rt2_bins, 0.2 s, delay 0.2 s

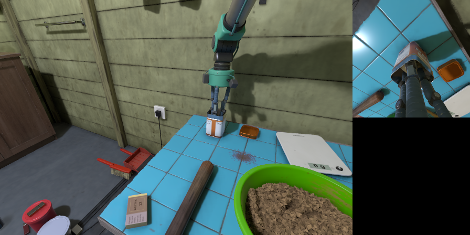R 908 253 89, -13 4 -99, 94 -31 -14, 27. Camera 238 291 451, 86 18 -48, 18 -98 -5

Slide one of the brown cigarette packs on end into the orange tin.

0 128 128 128 128 128 128 171
